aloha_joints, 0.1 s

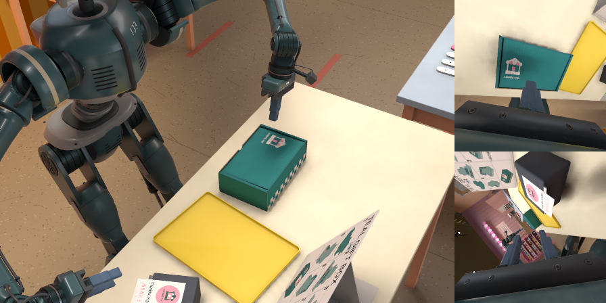R joints 43 67 -52 61 -30 86 -172, 466 -388 162, 17 93 -33, -41 -24 -88, 37. L joints 116 60 -124 109 109 -64 49, 437 247 189, 4 -25 -97, 13 -96 26, 0. Torso joints 381. Base. Camera 1135 -759 1179, -48 56 -68, 77 63 -3
[2.026, 1.051, -2.160, 1.908, 1.895, -1.123, 0.852, 0.00, 0.742, 1.173, -0.904, 1.066, -0.527, 1.501, -3.000, 0.33, 0.381, 0.000, 0.000, 0.000]

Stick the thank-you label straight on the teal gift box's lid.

[2.024, 1.049, -2.160, 1.906, 1.894, -1.120, 0.852, 0.00, 0.696, 1.125, -0.834, 1.019, -0.580, 1.521, -3.010, 0.33, 0.382, 0.000, 0.000, 0.000]
